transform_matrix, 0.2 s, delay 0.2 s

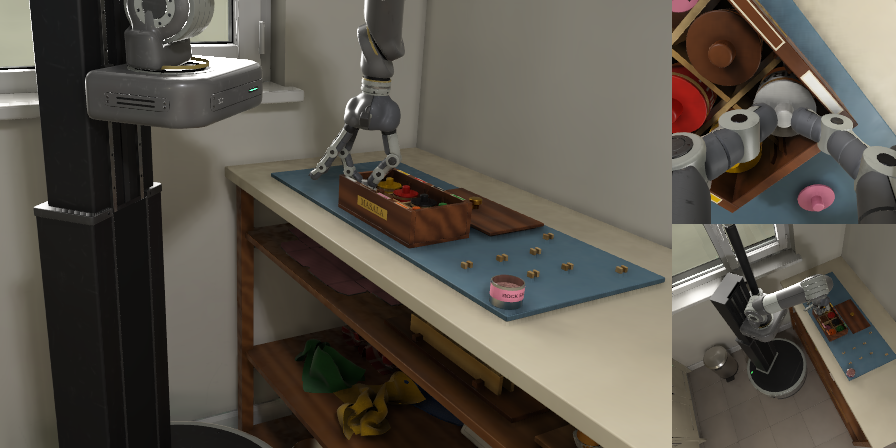R 313 330 84, -6 -2 -100, -100 -6 6, 9, tips 0 -17 175, 30 101 174, 0 15 177, -30 99 175. Base. Camera 737 -1137 516, -30 90 -33, 94 33 4
matrix: 0.061 -0.996 -0.059 0.313 -0.998 -0.060 -0.017 0.330 0.013 0.059 -0.998 0.084; gripper: 0.009; thumb: 0.000 -0.017 0.175; index: 0.030 0.101 0.174; middle: 0.000 0.015 0.177; ring: -0.030 0.099 0.175
base: 0.000 0.000 0.000

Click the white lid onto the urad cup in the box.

matrix: 0.060 -0.997 -0.057 0.313 -0.998 -0.059 -0.017 0.330 0.014 0.058 -0.998 0.085; gripper: 0.012; thumb: 0.000 -0.020 0.175; index: 0.030 0.102 0.174; middle: 0.000 0.017 0.177
